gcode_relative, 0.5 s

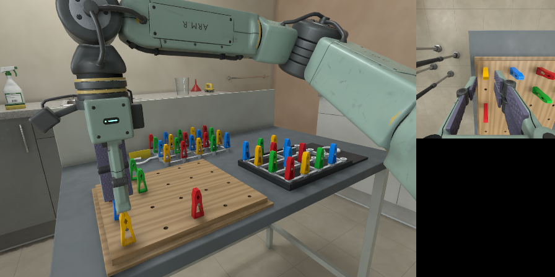R 471 330 111, 0 0 -100, 92 39 0, 34. Camera 146 228 281, 96 -11 -27, -13 -99 -4

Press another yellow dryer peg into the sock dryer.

G91 G1 X0.1 Y-0.8 Z-40.5
